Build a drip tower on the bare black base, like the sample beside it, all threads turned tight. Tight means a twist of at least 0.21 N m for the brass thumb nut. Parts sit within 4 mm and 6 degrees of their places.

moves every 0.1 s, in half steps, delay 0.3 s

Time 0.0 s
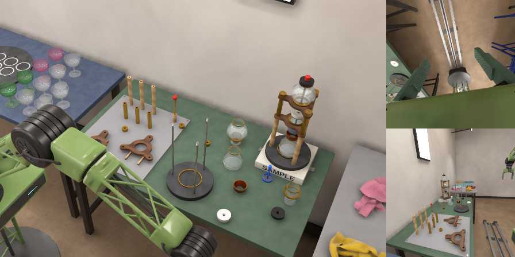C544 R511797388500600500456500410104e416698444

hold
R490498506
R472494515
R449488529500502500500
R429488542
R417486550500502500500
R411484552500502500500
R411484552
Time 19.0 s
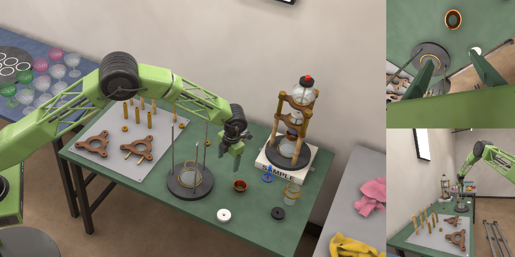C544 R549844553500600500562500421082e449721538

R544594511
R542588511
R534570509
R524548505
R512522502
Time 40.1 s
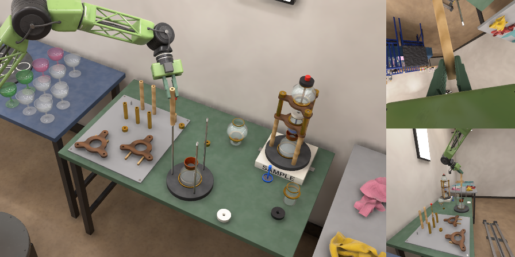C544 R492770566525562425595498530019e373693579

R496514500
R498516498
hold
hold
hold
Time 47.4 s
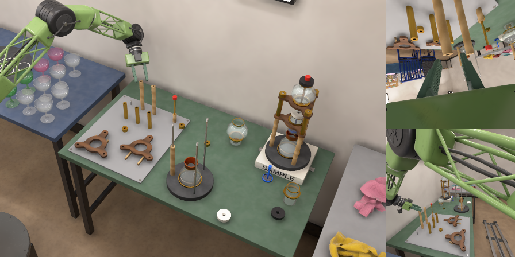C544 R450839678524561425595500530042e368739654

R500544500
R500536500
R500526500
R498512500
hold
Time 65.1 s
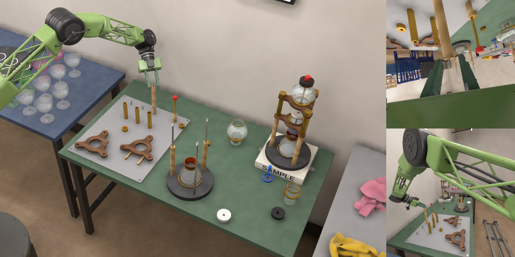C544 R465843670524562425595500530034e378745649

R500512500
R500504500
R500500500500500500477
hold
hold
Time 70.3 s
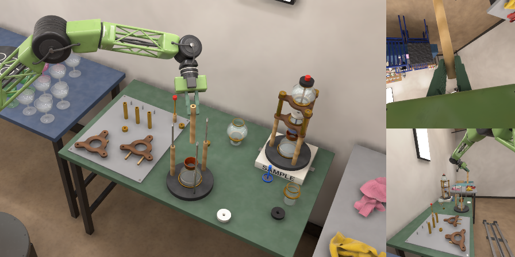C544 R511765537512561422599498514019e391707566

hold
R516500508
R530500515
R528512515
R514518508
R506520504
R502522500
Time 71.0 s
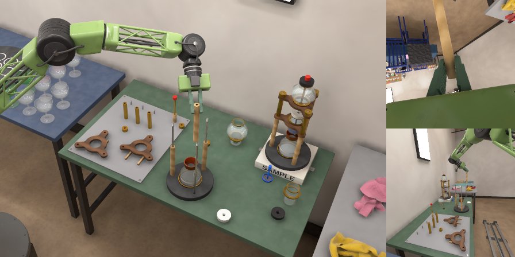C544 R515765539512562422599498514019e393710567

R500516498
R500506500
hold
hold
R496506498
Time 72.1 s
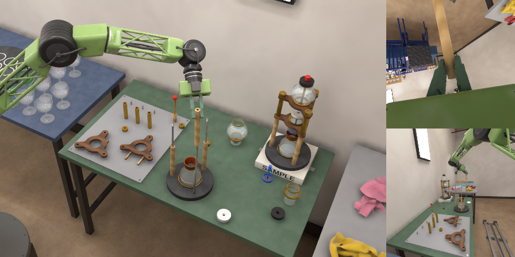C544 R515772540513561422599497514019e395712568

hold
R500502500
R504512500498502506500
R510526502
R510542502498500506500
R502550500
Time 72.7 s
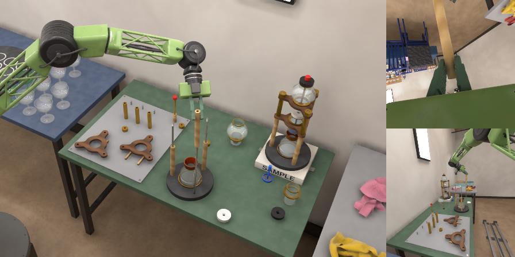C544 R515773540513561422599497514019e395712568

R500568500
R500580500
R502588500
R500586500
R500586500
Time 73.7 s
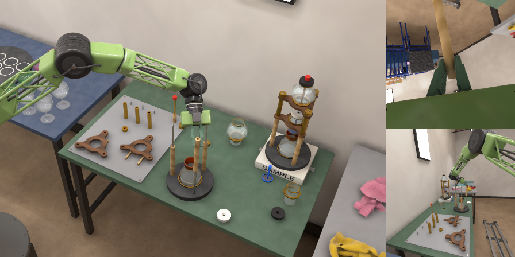C544 R516813540511561421599501514019e406727570

R502588500
R502584500
R500574500
R500562500
R500544500
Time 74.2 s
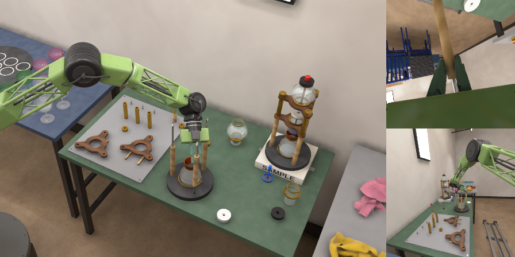C544 R516835540510561421599501514019e412735571

R500528500
R500510500
hold
R502504500
hold
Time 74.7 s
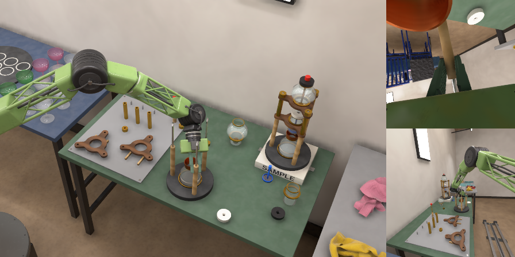C544 R516847540511561421599501514019e416743572

R500504500500500500519
hold
hold
hold
hold
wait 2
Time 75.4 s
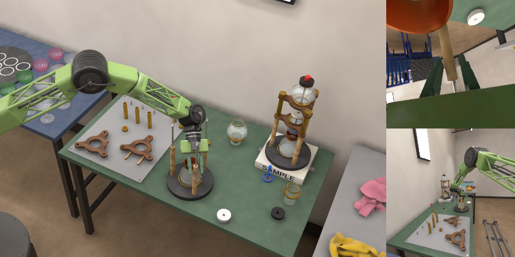C544 R516848540510561421599501514038e416743572

R500480500
R500458500
R500440500
R500432500500500500504
R500416500
R500402500
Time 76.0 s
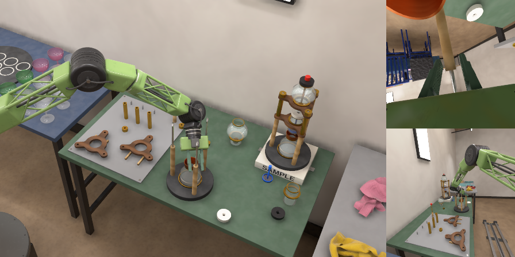C544 R516840540511561421599501514038e414739571

R500394500
R500394500
R500396500
R500404500
R500424498
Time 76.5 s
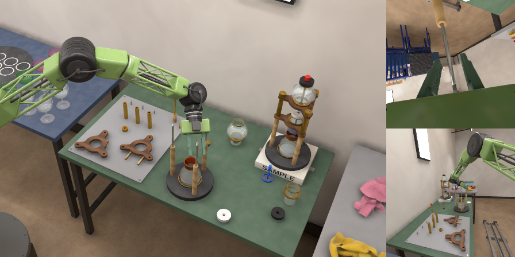C544 R516814540511561421599501514042e407727570

R502448500
R502474500
hold
hold
hold
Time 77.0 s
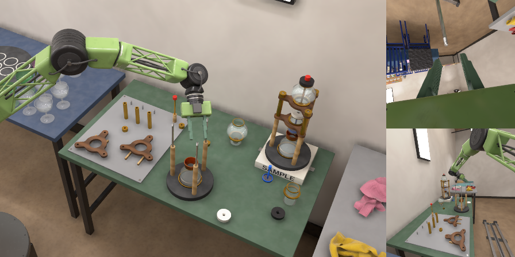C544 R516796540511561421599501514042e402721569

hold
B500500499
B500500489
B500500473
R500500496 B500500460
B500500459
B500500471
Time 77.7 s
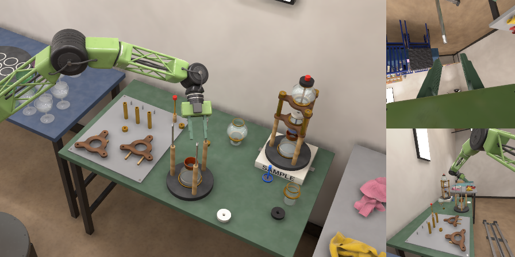C544 R516796538510561421599501513042e403721568

hold
hold
hold
hold
hold
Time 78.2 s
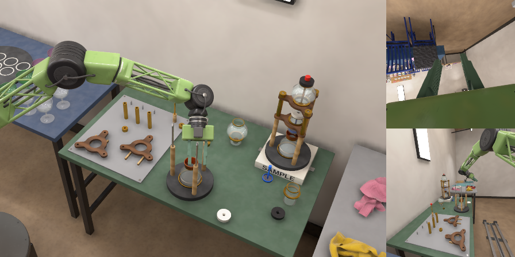C544 R515796508501561421600501502042e405721551

hold
R496484504
R490472510502500500500
R475484523506500500500
R461512537510502500500
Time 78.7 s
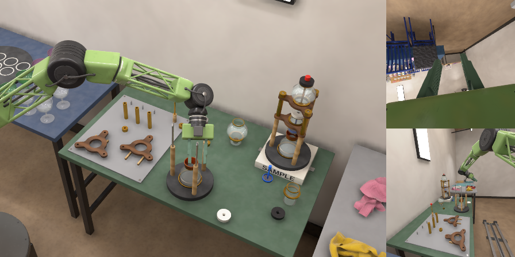C544 R515796509501561421600501502042e405721551

R445536555514502498500
R432550564518502498500
R426552568518502500500
R426556570518502500500
R426556572518502500500
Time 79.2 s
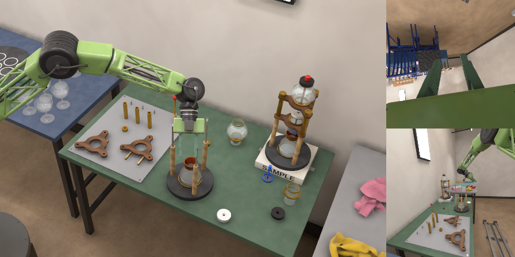C544 R505798518501567426600500501042e399713554

R426554570520504501500
R428556570520504501500
R428556570520502501500
R428556570520502501500
R428556570520502501500
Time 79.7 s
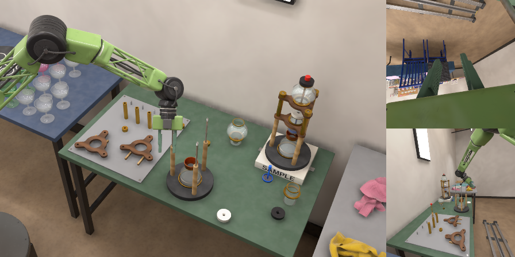C544 R483815539500579439600499499042e387702562

R428556570518502500500
R426552570518504498500
R426554572520504501500
R428554570520502501500
R428554570518502500500
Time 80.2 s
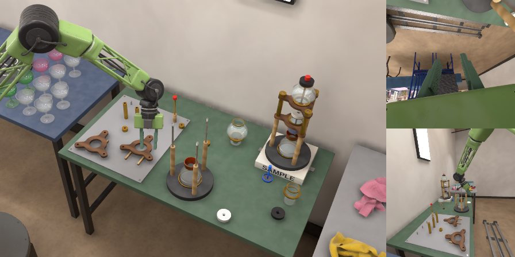C544 R465828556500587451600499497042e381697567

R426554570518502500500
R428554572520502501500
R428552572520502501500
R428552572518502500500
R428554570518502500500
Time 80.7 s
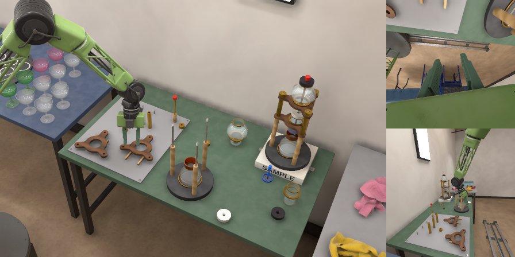C544 R446843576499594467600499495042e376694574

R428554570520502501500
R428554570520502499500
R428552572518502498500
R428552570518502500500
R436558564518502500500
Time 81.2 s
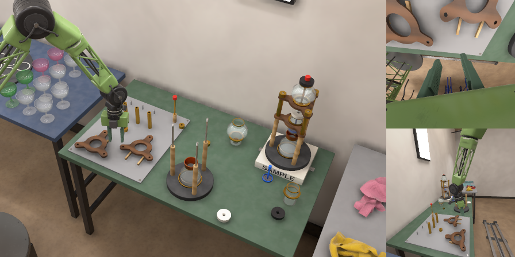C544 R424859597500599485600499493042e373695585

R447562555516502500500
R467558533512502500500
R486546514
R496528502
hold
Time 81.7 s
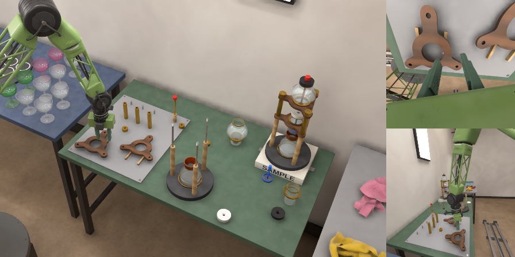C544 R409874612500600498600499491042e376702596

hold
R502500500
hold
hold
hold
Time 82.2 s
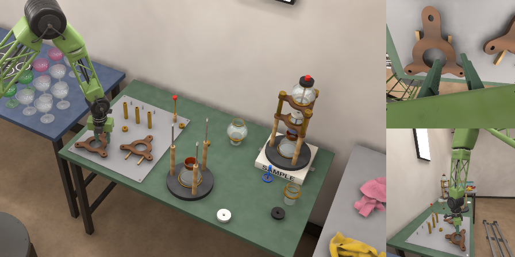C544 R409878612500600499600500491042e378704597

R500518502502500500493
R500536504
R502540502500500502500
R500528500
R500516500
hold
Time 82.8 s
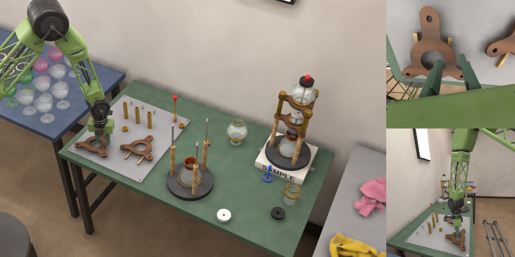C544 R409882613500600500600500491035e380707598

hold
R500500500500500500480
hold
hold
hold
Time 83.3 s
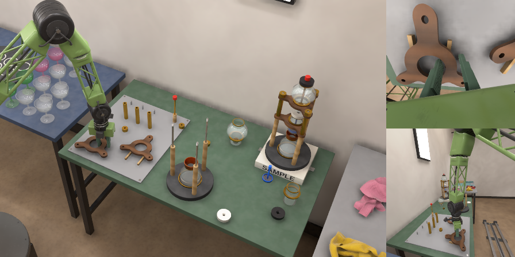C544 R409886613499600500600501491035e383711600

hold
hold
hold
R508496498500498498490
hold
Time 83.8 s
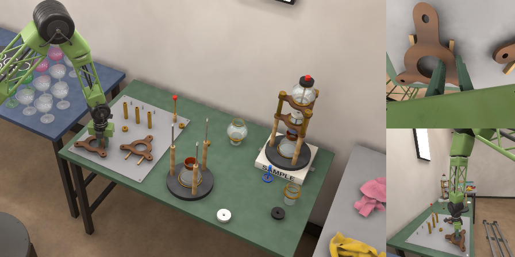C544 R408886613498600500600502490023e383711600

hold
hold
hold
R508478498
R510458496
R518436490500500498500
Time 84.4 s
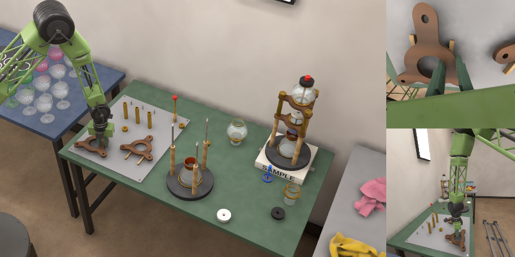C544 R408886613498600500600502491023e383711600

R526428485500504500500
R545422473500506500500
R561424464500508500500
R569428460500510500500
R569428460500510500500
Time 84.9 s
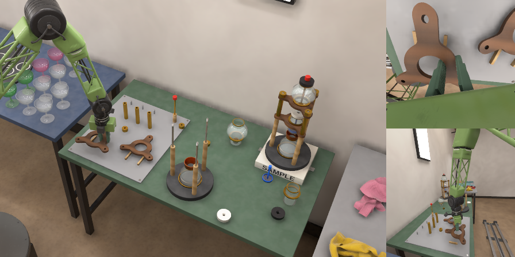C544 R412874611499600500599501490022e377702594

R567426460500508500500
R569426460500508500500
R569428460498508500500
R569428460498508500500
R567428460500508500500
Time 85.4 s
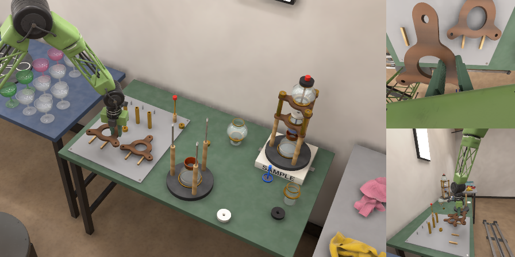C544 R429854601499600501598501482022e372693579

R567428460500510500500
R569428460500510498500
R569426460500508498500
R569426460500508500500
R569428460500508500500
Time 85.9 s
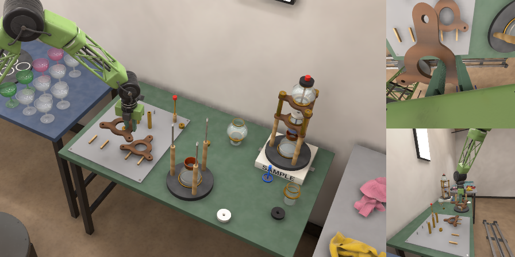C544 R449832589499600500596501473022e370688567

R569428460500508500500
R569428462500510500500
R575436464500510500500
R583444466500508498500
R593458470500508498500
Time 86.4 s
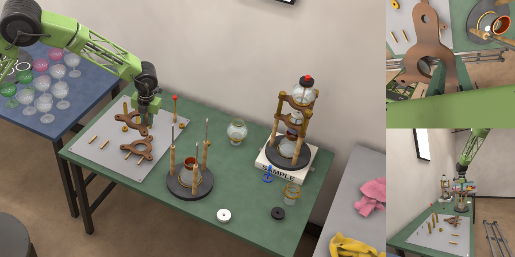C544 R466814579499600500594501467022e371688561

R599470479500510500500
R604484487500510500500
R606494489500508498500
R600502493500508498500
R586506496500506500500
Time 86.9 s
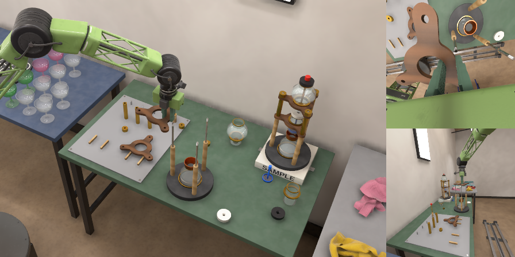C544 R489800570499600501591501458022e382696556

R558514499500504500500
R530522499
R510514498
hold
hold
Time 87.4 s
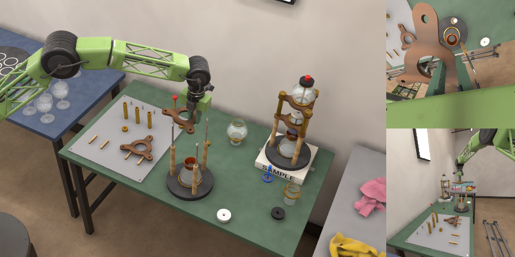C544 R513801568499600501588501453022e401715556

hold
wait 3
R508502488500502500500
R519504474
R523506467
R521508471
